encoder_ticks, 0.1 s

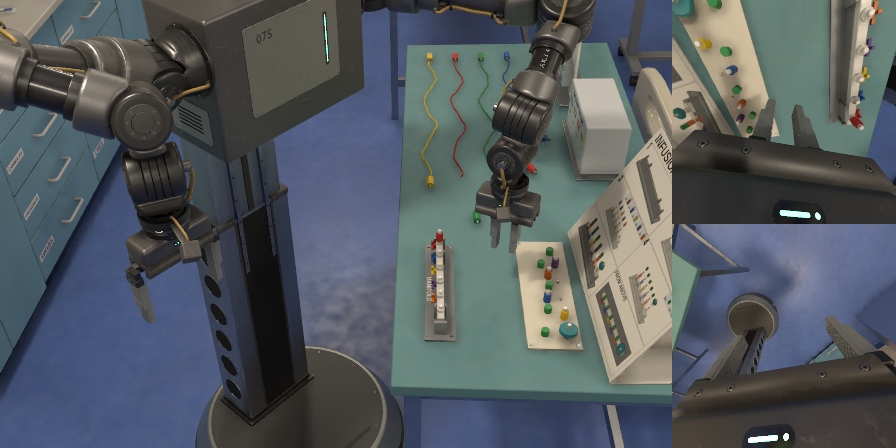R joints -19 123 17 139 -62 16 153, 334 -425 342, 0 0 -100, 0 -100 0, 110. L joints 89 27 -118 107 -62 -9 -86, 463 205 108, 0 0 -100, -96 -26 0, 25. Torso joints 891. Camera 1141 -854 1138, -58 53 -62, 71 70 -6
1831,3451,2237,3626,1340,2230,3790,110,3058,2352,701,3264,1337,1945,1064,25,891

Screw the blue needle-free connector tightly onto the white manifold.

1829,3450,2237,3625,1340,2229,3790,110,3034,2343,738,3131,1322,1989,1266,25,892
